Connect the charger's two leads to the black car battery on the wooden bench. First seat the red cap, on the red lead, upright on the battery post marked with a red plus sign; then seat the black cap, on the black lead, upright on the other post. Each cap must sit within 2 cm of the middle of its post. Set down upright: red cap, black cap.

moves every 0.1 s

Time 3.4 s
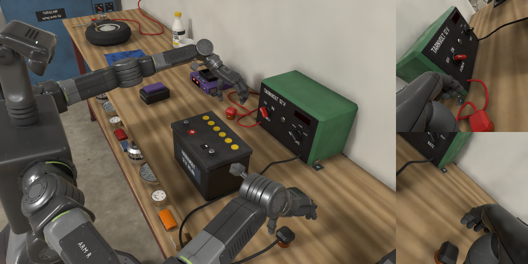C536 R553656375508599506582490557082t515498624i521595625m504595625r488596622l472596606e475619302 L529656518518598489417521551082t515502624i521405626m504405625r488404622l472404606e432622507

hold
hold
hold
R499504501t500503500i500497500m500496500r500496500l500497501 L498504500t500496500i500503500m500504500r500504500l500503501
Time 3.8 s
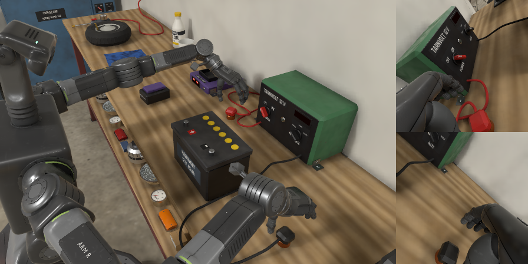C536 R553656375508599506582490557081t515498624i521595625m504595625r488596622l472596607e475619302 L529656518518598489417521551082t515502624i521405626m504405625r488404622l472404606e432622507

R499511501t500509500i500491500m500491500r500491500l500492503 L498511500t500490500i500509500m500509500r500510500l500508503
R499519501t500511500i500488500m500488500r500488500l500490502 L498519500500499500500t500488500i500511500m500512500r500512500l500509502
R499523500t500511500i501489500m500488500r500488500l500489501e500502500 L498523500t500488500i500511500m500512500r500512500l500510502
R499522500t500511500i501489500m500488500r500488500l500488500e500502501 L498521500t500489500i500511500m500512500r500512500l500512500
